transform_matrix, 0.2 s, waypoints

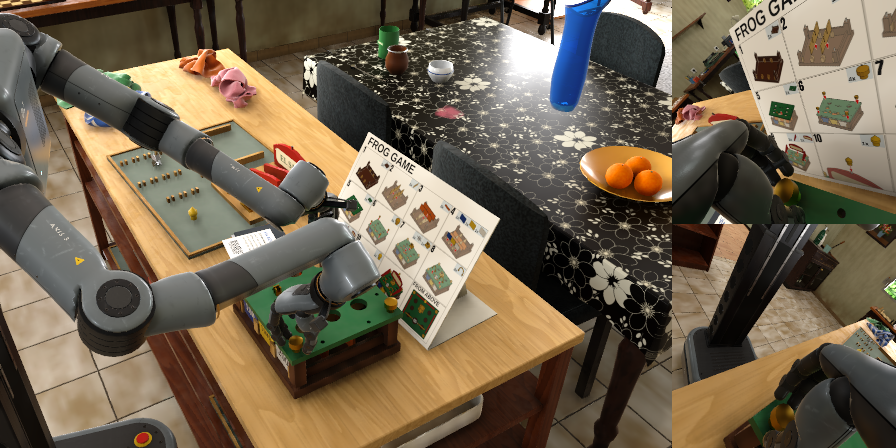R 495 -299 134, -1 0 -100, -65 76 0, 32, tips 16 23 123, 26 71 125, 6 71 125, -13 40 67. L 635 -11 133, 0 1 -100, -46 -89 -1, 32, tips 17 -23 124, 26 -71 125, 6 -71 125, -13 -40 66. Base. Camera 326 -1125 983, 23 78 -58, 96 -29 -1
right matrix: -0.764 -0.646 -0.005 0.495 -0.646 0.764 0.002 -0.299 0.003 0.005 -1.000 0.134; gripper: 0.032; thumb: 0.016 0.023 0.123; index: 0.026 0.071 0.125; middle: 0.006 0.071 0.125; ring: -0.013 0.040 0.067
left matrix: 0.890 -0.455 0.005 0.635 -0.455 -0.890 0.005 -0.011 0.002 -0.007 -1.000 0.133; gripper: 0.032; thumb: 0.017 -0.023 0.124; index: 0.026 -0.071 0.125; middle: 0.006 -0.071 0.125; ring: -0.013 -0.040 0.066
base: 0.000 0.000 0.000

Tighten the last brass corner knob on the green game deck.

right matrix: -0.764 -0.645 -0.006 0.496 -0.645 0.764 0.000 -0.298 0.005 0.004 -1.000 0.134; thumb: 0.017 0.022 0.123; index: 0.026 0.072 0.125
left matrix: 0.890 -0.455 0.003 0.636 -0.455 -0.890 0.005 -0.011 0.000 -0.006 -1.000 0.133
